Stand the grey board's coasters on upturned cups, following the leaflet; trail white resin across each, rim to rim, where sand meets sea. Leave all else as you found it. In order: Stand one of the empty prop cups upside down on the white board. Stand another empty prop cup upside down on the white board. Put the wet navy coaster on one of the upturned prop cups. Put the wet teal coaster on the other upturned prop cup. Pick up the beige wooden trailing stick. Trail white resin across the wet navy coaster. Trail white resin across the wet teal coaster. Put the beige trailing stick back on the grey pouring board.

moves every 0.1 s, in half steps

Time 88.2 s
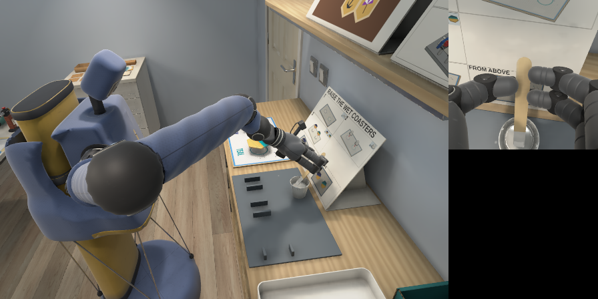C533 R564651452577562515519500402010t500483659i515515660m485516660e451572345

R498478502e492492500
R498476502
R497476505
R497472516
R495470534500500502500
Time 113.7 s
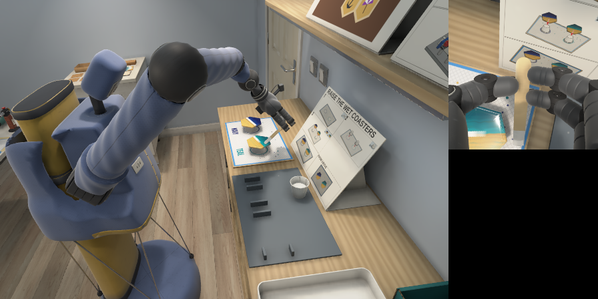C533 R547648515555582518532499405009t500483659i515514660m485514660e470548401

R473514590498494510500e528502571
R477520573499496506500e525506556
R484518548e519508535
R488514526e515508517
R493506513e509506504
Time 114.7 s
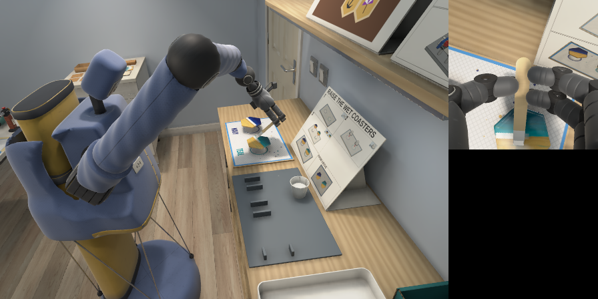C533 R542654532550585519535501406009t500483659i515514660m485514660e476549415

R503512507
R505514507
R505512505
R504510503
R500506498
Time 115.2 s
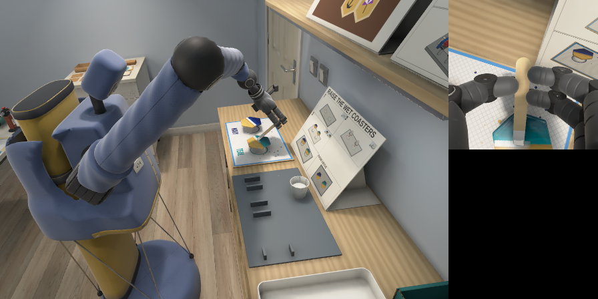C533 R544657533550585519535501406009t500483659i515514660m485514660e478551417

R502502492
R503500486
R504498482
R506498483
R505498485
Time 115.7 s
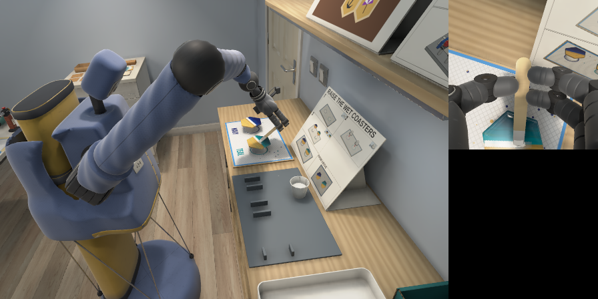C533 R545658530550585519535501406009t500483659i515514660m485514660e478552413

R505500485
R505498485
R505498485e497502487
R503498484
R503498484
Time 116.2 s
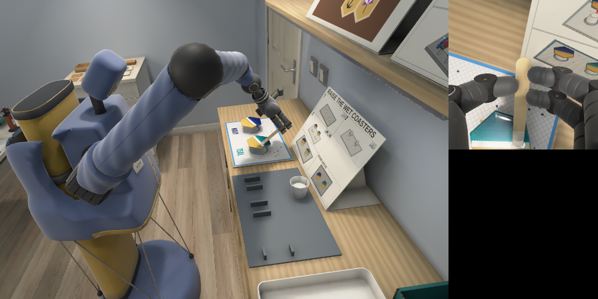C533 R547658524550585519535501406009t500483659i515514660m485514660e477552409

R506498483
R506500483
R506500483
R505498485
R505498485
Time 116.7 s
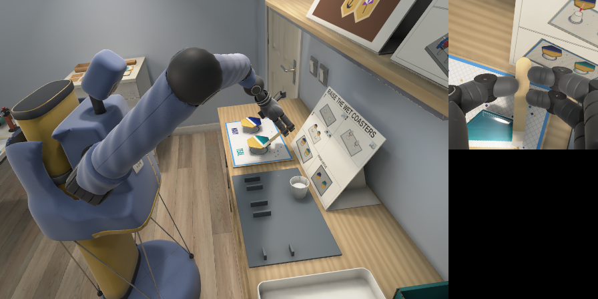C533 R549659520550585519535501406009t500483659i515514660m485514660e477554404

R505496485
R502490488
R499478494
R493462496
R487454495
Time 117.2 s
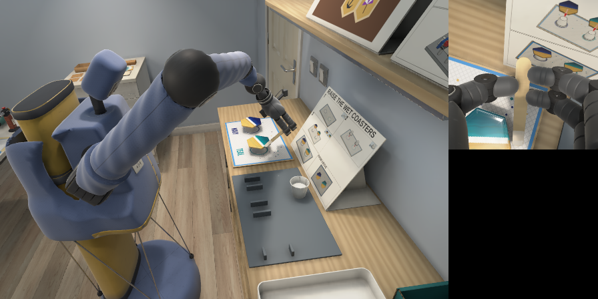C533 R550656516550585519535501406009t500483659i515514660m485514660e474553400

R487460495e479482492
R492472498
R496484501
hold
hold
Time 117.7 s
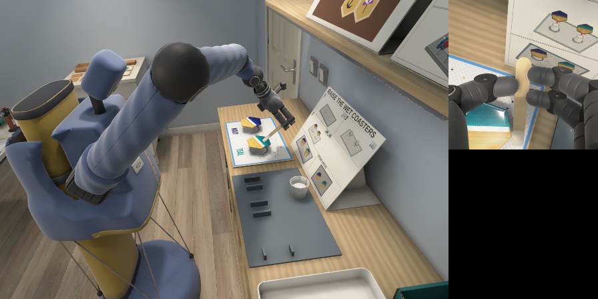C533 R548648515550585519535501406009t500483659i515514660m485514660e471549399

R498500491498500502500
R496502479497500504500
R496504458499502506500
R497508436500504508500
R495512415500504512500
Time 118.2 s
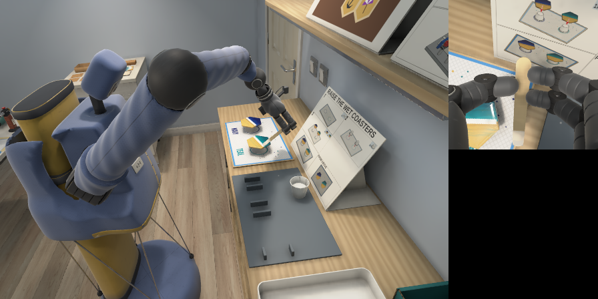C533 R547650505546587518533501406009t500483659i515514660m485514660e469551391

R493514405497506516500e481518433
R494514403497506516500e477516436
R493512405497506514500e477520436
R494514401495506513500e477522436
R493514398495506515500e476522440
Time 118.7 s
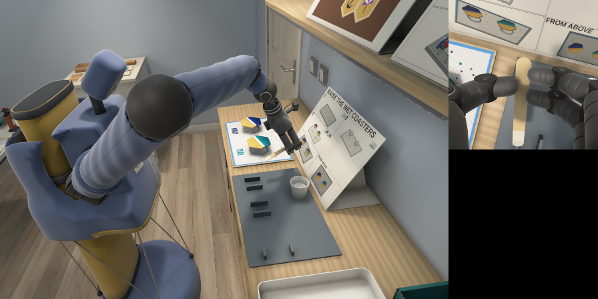C533 R546654477535593514528504404009t500483659i515514660m485514660e462557372

R492514400495506515500e475522444
R492512400495506513500e474520448
R490512402495506513500e474518450
R488512399495506515500e473518454
R486514401495506515500e474518458
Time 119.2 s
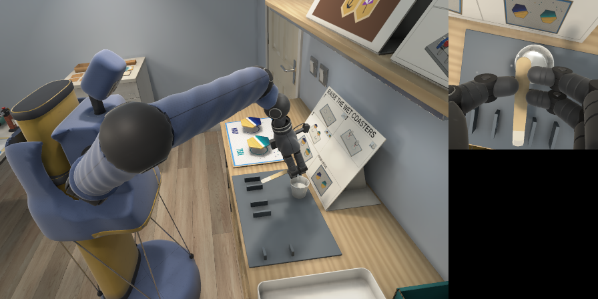C533 R543659449523597510522505403009t500483659i515514660m485514660e454562357

R486514399495506515500e476518460
R486512401495506513500e477516465
R484512401493506513500
R482512402493506513500
R482514402493506515500
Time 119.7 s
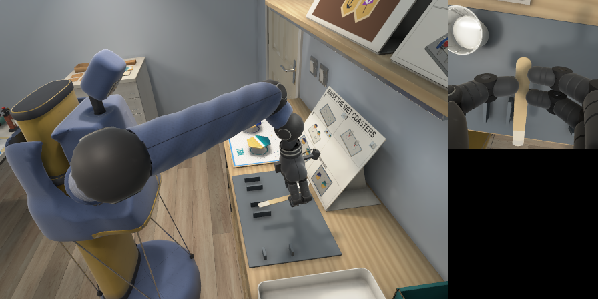C533 R539663420511599506516504401009t500483659i515514660m485514660e446567346

R482514402493506515500e480510477
R480514402493506513500e480508479
R477512405493506513500e484510480
R478516412493506513500e489512483
R484532439494504509500
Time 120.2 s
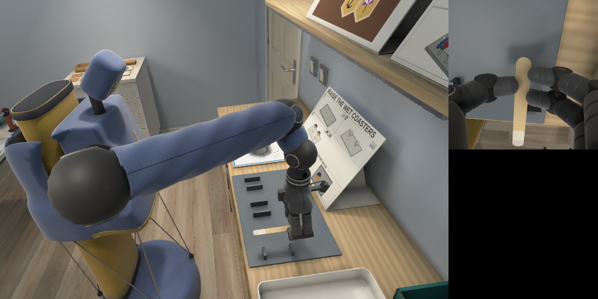C533 R533668393498600502510502401009t500483659i515514660m485514660e439570339

R492544468495502505500
R497542487
R498532500
R497520504
R497512504
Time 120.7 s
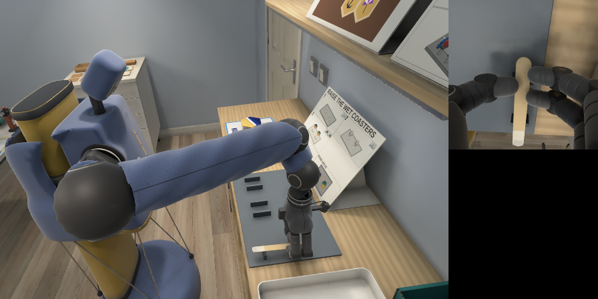C533 R532679389496600500509501400009t500483659i515514660m485514660e441575336

R498504502
hold
hold
hold
Ri500499500m500499500
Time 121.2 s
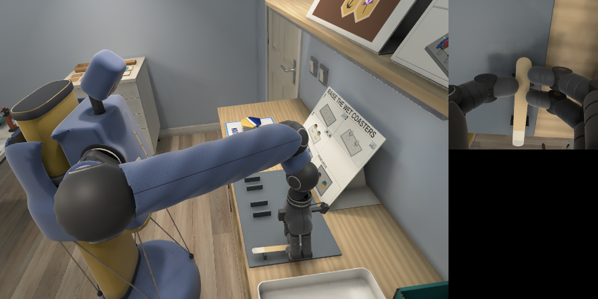C533 R532680389496600500510501400008t500483658i515514660m485514660e441576336

R500496502t500499500i500501500m500501500
Rt500498500i500502500m500502500
Rt500497500i500503500m500503500
R497492504t500495500i500505500m500505500
R497484504t500491500i500509500m500509500
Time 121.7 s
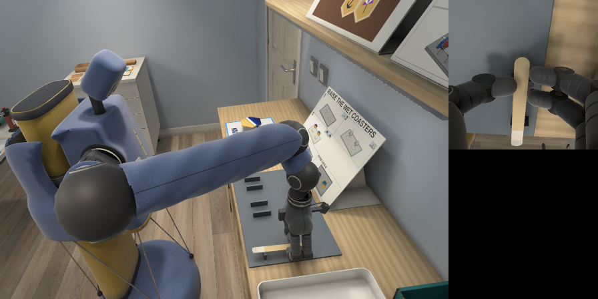C533 R532680388496600500509500400012t500481658i515516660m485516660e441575336

R498474502t500482501i500516500m500516500
R498466502t500482506i500522510m500522510e494486507
R496450507501500496500t500482515i500518514m500517514e485480505
R495434513500500490500t500488515
R491436523500500480500i500507508m500506508
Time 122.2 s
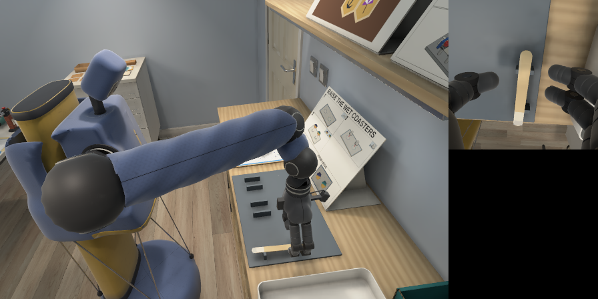C533 R531668390500600500509500400063t500456671i515541673m485541673e437571337

R489448532502502472500i500504504m500505504
R490454537505500468500t500499501
R490458539503500468500t500500499
R490460539503500466500
R490460539505500466500t500499500e448522465
